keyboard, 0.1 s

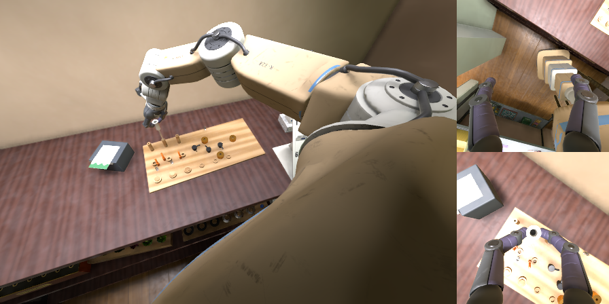R -296 503 521, -37 88 29, 62 0 79, 14, tips 0 -15 146, 0 16 146. L -460 190 -80, 0 100 0, 67 0 74, 126, tips 0 75 146, 0 -74 147. Base. Head -48 53. Camera 1470, 0 80 60, 100 0 0

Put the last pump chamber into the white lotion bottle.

R> d2 r17 w1 x13
